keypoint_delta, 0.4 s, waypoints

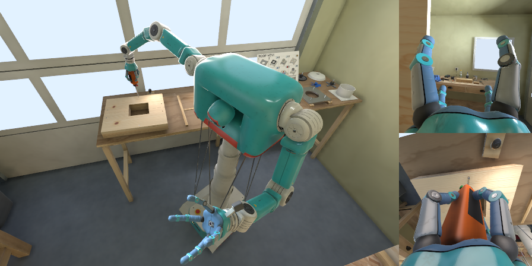R -454 693 1239, -5 100 1, 78 5 -63, 35, tips 0 -24 121, 25 0 120, 0 24 121, -24 0 121. L -13 492 164, -78 -51 -35, 9 -65 76, 126, tips 0 73 123, 73 0 123, 0 -73 123, -73 0 123. Base. Camera 910, 2 70 71, 100 -3 0

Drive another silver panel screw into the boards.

R500520500514502489491499507t500531479i459500470m500459469r541500467 L497499502500501501500500500 B500500500
